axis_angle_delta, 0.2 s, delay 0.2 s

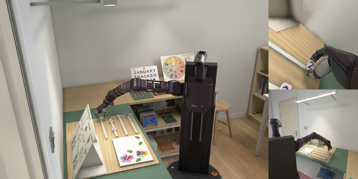R 178 -747 857, 6 0 -100, 45 -89 2, 31, tips 13 17 105, 20 61 105, 5 61 105, -9 34 53, -18 33 48. Base. Camera 1783 -24 1819, -89 -24 -39, -25 97 -3

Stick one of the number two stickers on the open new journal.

position: 8.9 6.7 1.4; rotation: 0.04 0.01 -1.00 9.0; gripper: 1.7; thumb: 0.0 0.2 0.0; index: 0.0 -0.1 0.0; middle: 0.0 -0.1 0.0; ring: 0.0 0.0 0.0; little: 0.1 0.0 0.1
base: 0.0 0.0 0.0
